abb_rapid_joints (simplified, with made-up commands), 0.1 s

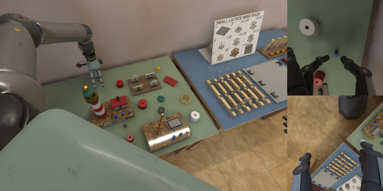R joints -18 129 22 122 -68 30 52, 424 -366 1166, 0 0 -100, 0 100 0, 126, tips 0 -75 145, 23 74 147, 0 74 147, -23 74 147. L joints 88 57 -125 61 -59 19 -43, 513 558 857, -6 -4 -100, 78 62 -7, 28, tips 0 23 145, 23 -103 129, 0 -22 147, -23 -101 131. Torso joints 818. Base. Head 26 57. Camera 117 31 1531, 49 23 -84, 43 -90 0
T_ROB_R: MoveAbsJ [-17.5,128.8,22.3,122.2,-68.5,30.4,51.9], v10, fine, tool0;
T_ROB_R: g_MoveTo 126.1;
T_ROB_R: Set_thumb [0.0,-75.3,145.1];
T_ROB_R: Set_index [23.0,73.6,146.7];
T_ROB_R: Set_middle [0.0,73.6,146.7];
T_ROB_R: Set_ring [-23.0,73.6,146.7];
T_ROB_L: MoveAbsJ [87.9,56.8,-125.0,61.0,-59.1,18.8,-42.9], v10, fine, tool0;
T_ROB_L: g_MoveTo 28.1;
T_ROB_L: Set_thumb [0.0,23.4,144.7];
T_ROB_L: Set_index [23.0,-102.8,129.0];
T_ROB_L: Set_middle [0.0,-22.3,146.6];
T_ROB_L: Set_ring [-23.0,-100.9,130.8];
Set_torso [817.7];
Set_base [0.0,0.0,0.0];
Set_head [25.8,57.2];

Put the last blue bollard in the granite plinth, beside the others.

T_ROB_L: MoveAbsJ [87.2,56.4,-124.9,60.4,-58.6,19.0,-42.8], v30, fine, tool0;
T_ROB_L: g_MoveTo 27.4;
T_ROB_L: Set_thumb [0.0,24.0,144.5];
T_ROB_L: Set_index [23.0,-102.9,129.2];
T_ROB_L: Set_middle [0.0,-21.3,146.6];
T_ROB_L: Set_ring [-23.0,-102.9,128.9];
Set_base [-0.1,0.1,0.0];
